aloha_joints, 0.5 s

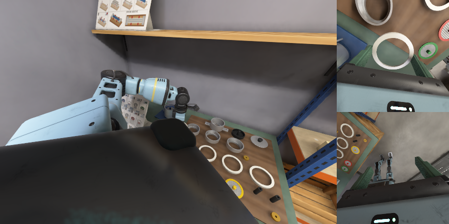R joints 146 43 -101 90 121 -109 49, 431 -259 483, 0 -1 -100, 0 -100 1, 110. L joints 113 86 -115 111 86 -75 -10, 356 480 112, 0 -1 -100, -57 -82 1, 98. Torso joints 492. Base. Head 64 38. Camera 85 78 598, 34 71 -62, 90 -44 0
[1.971, 1.509, -1.999, 1.941, 1.494, -1.313, -0.173, 0.90, 2.557, 0.749, -1.763, 1.566, 2.115, -1.895, 0.849, 1.00, 0.492, 0.000, 0.000, 0.000, 1.118, 0.664]

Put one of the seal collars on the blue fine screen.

[2.023, 1.613, -1.850, 1.706, 1.553, -1.507, -0.516, 0.83, 2.557, 0.749, -1.763, 1.565, 2.114, -1.895, 0.849, 1.00, 0.492, 0.000, 0.000, 0.000, 1.116, 0.664]
